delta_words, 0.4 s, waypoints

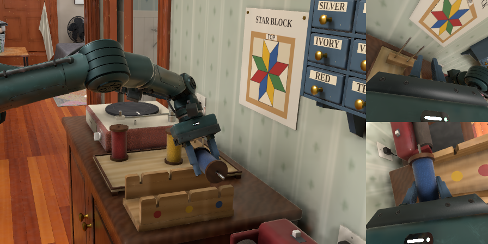R 74 399 969, 34 85 -40, -91 20 -36, 44. L -33 280 1215, 97 26 0, 14 -51 -85, 24. Base. Camera 500, 1 28 96, 100 -4 0

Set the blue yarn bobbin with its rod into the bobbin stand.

R right 0 close 10 L right 51 down 29 away 3 tipaway 26 ccw 1 tipleft 11 B500500500
